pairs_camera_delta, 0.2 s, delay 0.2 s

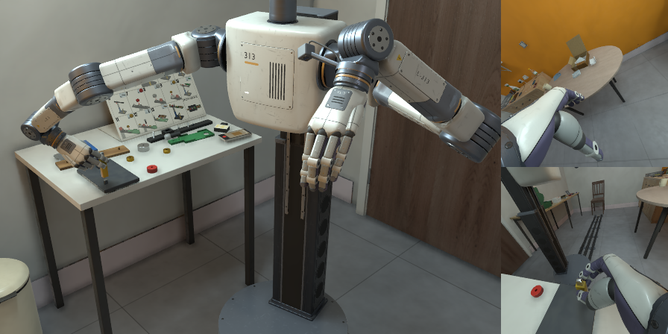R -474 -18 1705, 54 42 73, 64 36 -68, 9, tips 15 33 124, 25 57 125, 6 59 125, -10 43 56, -22 42 51. L 125 1 912, 0 90 45, 54 -38 76, 96, tips 15 12 123, 21 -106 124, 4 -106 125, -13 -107 122, -28 -104 102. Base. Camera 841, 0 -90 -45

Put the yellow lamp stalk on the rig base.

R: position x=+0 y=+3 z=+2 rotation rx=+0.1 ry=+0.5 rz=+0.1 grip=-9 thumb thumb_x=+4 thumb_y=+25 thumb_z=-10 index index_x=-3 index_y=-13 index_z=-5 middle middle_x=-1 middle_y=-11 middle_z=-5 ring ring_x=+0 ring_y=-1 ring_z=+0 little little_x=+1 little_y=-1 little_z=+0 | L: position x=+0 y=+0 z=+0 | base forward=+0 left=+0 turn_left=+0.0
